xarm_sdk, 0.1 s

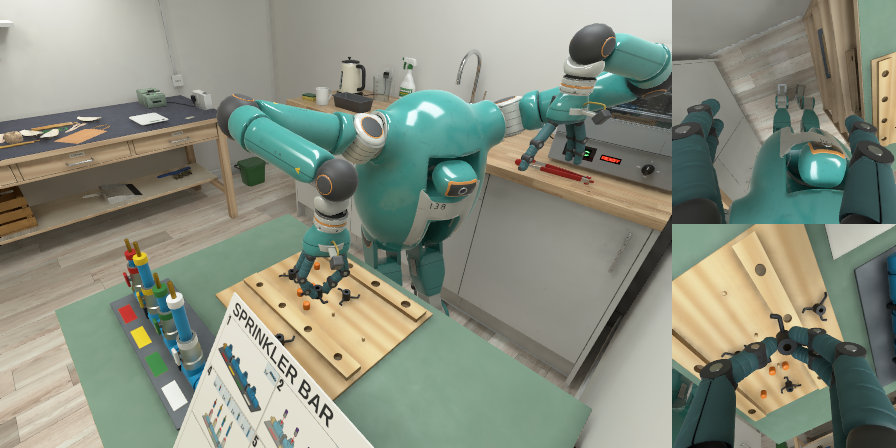R 355 -460 143, -1 -14 -99, -6 -99 14, 11, tips 0 -15 145, 12 13 146, -12 15 147. L 325 97 330, 0 0 -100, 0 -100 0, 126, tips 0 75 145, 12 -74 147, -12 -74 147. Base. Camera 868 -623 635, -79 30 -53, 35 94 2
right.set_servo_cartesian([354.6, -459.8, 143.0, 172.0, 0.4, -3.5])
right.set_gripper_position(76)
right.move_thumb(0.0, -14.6, 144.7)
right.move_index(11.5, 13.0, 145.7)
right.move_middle(-11.5, 14.7, 146.6)
left.set_servo_cartesian([325.2, 97.3, 330.0, 179.8, 0.1, 0.0])
left.set_gripper_position(850)
left.move_thumb(0.0, 75.1, 145.4)
left.move_index(11.5, -74.0, 146.6)
left.move_middle(-11.5, -74.0, 146.6)
base.move(0.0, 0.0, 0.0)

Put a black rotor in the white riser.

right.set_servo_cartesian([357.6, -501.8, 173.4, 171.8, 0.2, -1.5])
right.set_gripper_position(0)
right.move_thumb(0.0, -10.0, 142.9)
right.move_index(11.5, 11.1, 145.2)
right.move_middle(-11.5, 10.5, 144.8)
left.set_servo_cartesian([325.0, 97.3, 330.2, 179.9, 0.1, 0.0])
